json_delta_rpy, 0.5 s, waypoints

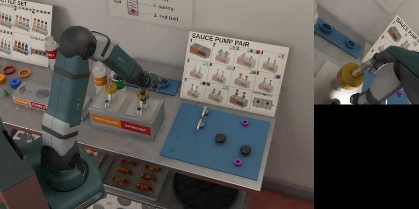R 518 183 171, 0 0 -100, 94 34 0, 62, tips 15 8 124, 21 85 125, 4 85 125. Base. Camera -166 -826 1350, 41 57 -71, 80 -61 -3

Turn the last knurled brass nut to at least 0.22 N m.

{"arm": {"position": {"x": -31.7, "y": 58.5, "z": -1.6}, "rotation": {"roll": -0.3, "pitch": 0.0, "yaw": 7.8}, "grip": 0.63, "thumb": {"thumb_x": 1.7, "thumb_y": 1.8, "thumb_z": -0.4}, "index": {"index_x": -0.7, "index_y": -0.7, "index_z": 0.0}, "middle": {"middle_x": 0.1, "middle_y": 1.0, "middle_z": 0.4}}}
